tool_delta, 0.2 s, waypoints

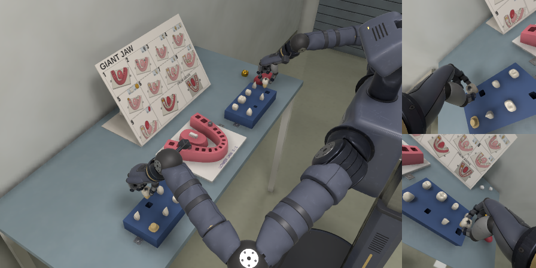R 283 905 1329, -1 100 0, -88 0 47, 11, tips 15 29 124, 16 66 125, 6 44 67, -10 40 59, -21 40 54. L -160 898 726, 0 100 0, 85 0 -53, 10, tips 15 -30 124, 15 -67 125, 7 -44 69, -9 -40 61, -21 -39 55. Base. Camera 1020, 0 68 74, 100 -1 0

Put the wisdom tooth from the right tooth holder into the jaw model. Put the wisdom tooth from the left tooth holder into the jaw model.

R540535483501500477489t502517495i502483495m500500498r500501498l500501499 L530488468500500519490t501483495i502517495m500500498r500500498l500500499 B500500500
